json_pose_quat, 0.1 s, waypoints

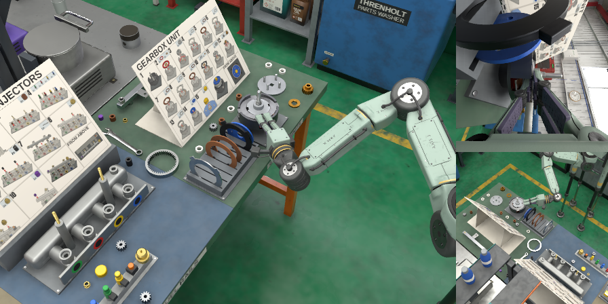R 834 -149 82, 75 -65 -10, 7 -7 99, 3. Base. Camera 378 768 1143, 35 -54 -77, -85 -53 -1
{"arm": {"position": [0.834, -0.149, 0.082], "rotation": [0.608, 0.676, 0.304, 0.283], "gripper": 0.003}, "base": [0.000, 0.000, 0.000]}

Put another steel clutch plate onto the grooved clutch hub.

{"arm": {"position": [0.833, -0.150, 0.084], "rotation": [0.609, 0.675, 0.304, 0.284], "gripper": 0.013}}
